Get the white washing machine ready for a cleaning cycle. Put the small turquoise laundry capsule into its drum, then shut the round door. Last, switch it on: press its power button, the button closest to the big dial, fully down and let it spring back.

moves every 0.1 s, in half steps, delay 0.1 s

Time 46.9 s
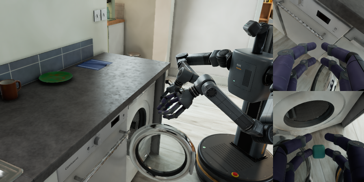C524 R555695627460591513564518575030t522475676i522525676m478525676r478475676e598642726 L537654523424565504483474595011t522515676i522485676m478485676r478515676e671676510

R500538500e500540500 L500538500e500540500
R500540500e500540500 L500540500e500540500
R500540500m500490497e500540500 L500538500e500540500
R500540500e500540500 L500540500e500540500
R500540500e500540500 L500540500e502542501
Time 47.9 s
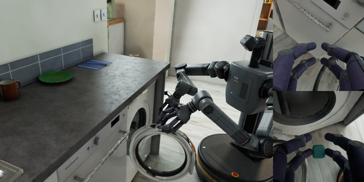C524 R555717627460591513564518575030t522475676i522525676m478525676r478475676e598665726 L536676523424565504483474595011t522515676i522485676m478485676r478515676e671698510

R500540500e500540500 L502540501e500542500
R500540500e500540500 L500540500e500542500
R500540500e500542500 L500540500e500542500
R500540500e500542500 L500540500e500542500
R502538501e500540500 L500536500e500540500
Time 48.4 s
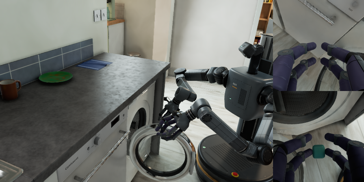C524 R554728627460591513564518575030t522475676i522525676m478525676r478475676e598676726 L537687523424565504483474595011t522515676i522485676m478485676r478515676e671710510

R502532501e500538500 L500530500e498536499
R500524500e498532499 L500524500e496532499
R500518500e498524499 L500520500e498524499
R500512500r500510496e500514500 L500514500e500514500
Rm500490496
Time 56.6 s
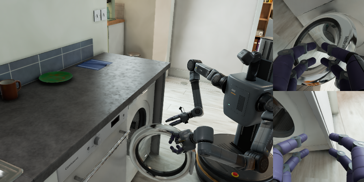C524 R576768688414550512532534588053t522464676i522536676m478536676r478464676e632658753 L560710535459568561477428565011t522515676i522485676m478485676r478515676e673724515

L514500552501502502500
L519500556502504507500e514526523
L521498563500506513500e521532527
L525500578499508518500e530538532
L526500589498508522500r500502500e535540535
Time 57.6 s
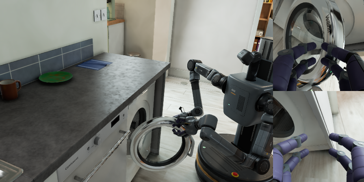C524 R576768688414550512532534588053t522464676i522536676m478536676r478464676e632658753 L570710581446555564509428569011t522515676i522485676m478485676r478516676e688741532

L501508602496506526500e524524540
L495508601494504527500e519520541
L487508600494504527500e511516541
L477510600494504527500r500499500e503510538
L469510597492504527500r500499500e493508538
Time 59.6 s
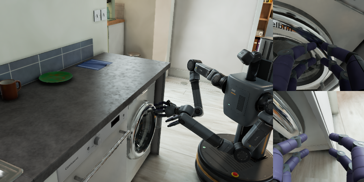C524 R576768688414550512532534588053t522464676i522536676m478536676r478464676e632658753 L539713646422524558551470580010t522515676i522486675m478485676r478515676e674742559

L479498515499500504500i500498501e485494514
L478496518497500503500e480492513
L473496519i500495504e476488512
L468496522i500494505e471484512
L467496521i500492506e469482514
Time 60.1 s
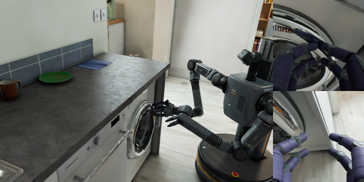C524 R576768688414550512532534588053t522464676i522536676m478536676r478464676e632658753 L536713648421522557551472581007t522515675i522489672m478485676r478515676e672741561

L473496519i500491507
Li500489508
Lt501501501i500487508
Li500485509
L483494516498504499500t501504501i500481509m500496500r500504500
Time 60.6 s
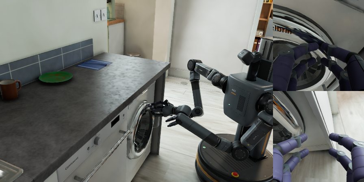C524 R576768688414550513532534588053t522464676i522536676m478536676r478464676e632658753 L535713648421521557551472581006t522516676i522490672m478485676r478515676e672741562

L502486507498504501500t500505501i500478509
L524470503498502506500t500503500i500477510r500503500
L539452501499502512500i500479507m500499500
L544442505499502518500t500499499
L540430512499502525500i500507497e514506496
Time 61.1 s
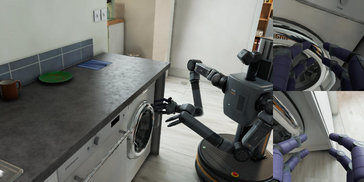C524 R576769688414550512532534588053t522464676i522536676m478536676r478464676e632658753 L543703650420513558555478581033t522519676i522467682m478481676r478519676e676743559

L530422519498502527500i500513495e502502501
L509424526500504527500i500512495e482492499
L489432530500504527500
L479452527500502521500i500503499
L479470521500502515500
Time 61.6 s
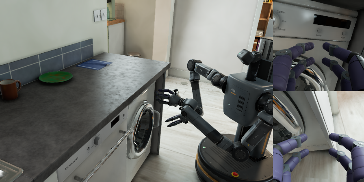C524 R576769688414550512532534588053t522464676i522536676m478536676r478464676e632658753 L544684656420494560560492580019t522519676i522480676m478481676r478519676e670740560

L486486511
L495494503501502502500
hold
hold
hold
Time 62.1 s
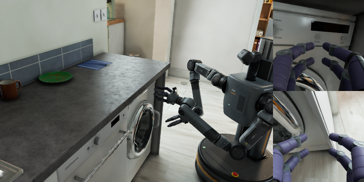C524 R576769688414550512532534588053t522464676i522536676m478536676r478464676e632658753 L542682658421491561561494579018t522519676i522481676m478481676r478519676e667738558

Lt500496503i500501502m500502502r500499502
Lt500468499i500503505m500500507r500499507
Lt500445489i500506508m500506509r500493509
Lt500442478i500507507m500502508r500498508
Lt500462481i500511503m500508503r500493502
Lt500477485i500519500r500494500
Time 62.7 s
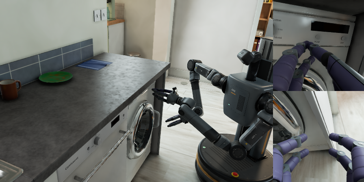C524 R576769688414550512532534588053t522464676i522536676m478536676r478464676e632658753 L542682658421491561561494579000t523475674i522464689m478483687r478516687e667738558

Lt499482487i500514500
Lt498490492i500523495m500505496r500495497
Lt490499495i500528481m500507482r500492483
Lt484515500i500525458m500502461r500495461
Lt483524502i500517450m500499451r500505451
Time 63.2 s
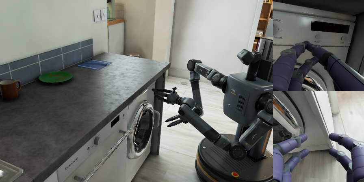C524 R576769688414550512532534588053t522464676i522536676m478536676r478464676e632658753 L542682658421491561561494579000t513480672i522471677m478492669r478507669e667738558

Lt490519502i500513459m500496462r500507462
Lt494512500i500499481m500497483r500502481
Lt496505500i500497495m500495497r500503496
Lt497502501i500499495m500497497r500502497
L499496502i500500495
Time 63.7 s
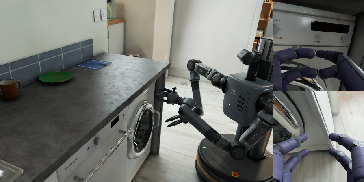C524 R576769688414550512532534588053t522464676i522536676m478536676r478464676e632658753 L542682658421491561561494579000t500502675i522484634m478487632r478513632e667738558

L486478513t500500501i500501496
L470460523
L465458527t500499500
L468468524i500501500e459472517
L470482518t500498500i500501499e463472499
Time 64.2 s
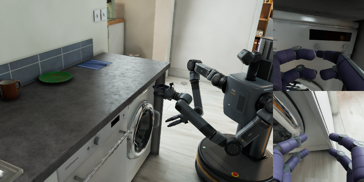C524 R576769688414550512532534588053t522464676i522536676m478536676r478464676e632658753 L535674663421491561561494579000t500501676i522485630m478487630r478514630e658732564

L476494512e473476494
L486498506e488488499
Li500501500e498498501
hold
hold
hold
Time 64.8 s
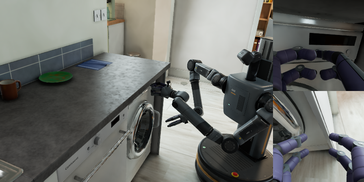C524 R576769688414550512532534588053t522464676i522536676m478536676r478464676e632658753 L532673665421491561561494579000t500500676i522487630m478487630r478514630e655729563

L496500501
L491500503
L488500505t501500500
L501500498
hold
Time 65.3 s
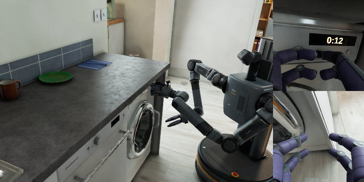C524 R576768688414550512532534588053t522464676i522536676m478536676r478464676e632658753 L531673665421491561562494579000t500499676i522487630m478487630r478514630e654729563

hold
hold
hold
hold
L519500491500498500500
L543498481
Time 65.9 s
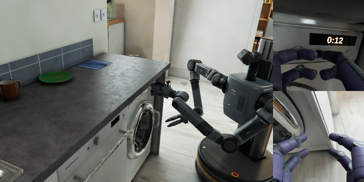C524 R576769688414550512532534588053t522464676i522536676m478536676r478464676e632658753 L533673664421491560561494579000t501500676i522487630m478487630r478514630e656730563

L562498474
L571500471t499500500
L567502472499502502500
L552502478
L528502490
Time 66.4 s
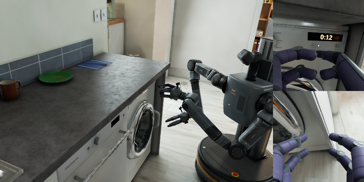C524 R576768688414550512532534588053t522464676i522536676m478536676r478464676e632658753 L550673657421491561561494579000t500500676i522487630m478487630r478514630e668738558

L509500498
hold
hold
Lt501504502i500499505m500499505r500501505
Lt506526508i500489525m500489525r500511525
Lt514555508i500461543m500461543r500539543
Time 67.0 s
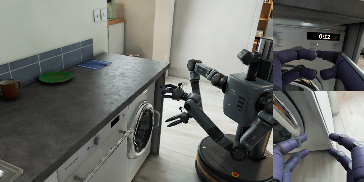C524 R576769688414550512532534588053t522464676i522536676m478536676r478464676e632658753 L551673657421491561561494579000t501503678i522486634m478486634r478514634e668739557

Lt515565501i500442538m500442538r500558538
Lt513555493i500445519m500445519r500555519
Lt507534491
Lt506517494i500482498m500482498r500517498
hold
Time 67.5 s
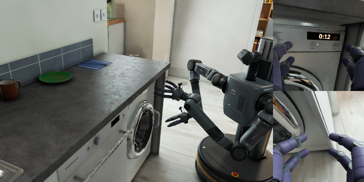C524 R576769688414550512532534588053t522464676i522536676m478536676r478464676e632658753 L551673657421491561561494579145t519584677i522419677m478419677r478581677e668739557

Lr500505499
hold
hold
hold
hold
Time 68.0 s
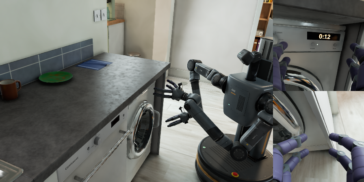C524 R576769688414550512532534588053t522464676i522536676m478536676r478464676e632658753 L551673657421491561561494579151t522588675i522413676m478413676r478588676e668739557

hold
hold
hold
hold
hold
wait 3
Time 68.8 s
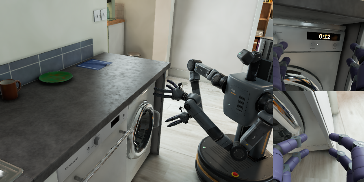C524 R576769688414550512532534588053t522464676i522536676m478536676r478464676e632658753 L551673657421491561561494579151t522588675i522413676m478413676r478588676e668739557

done
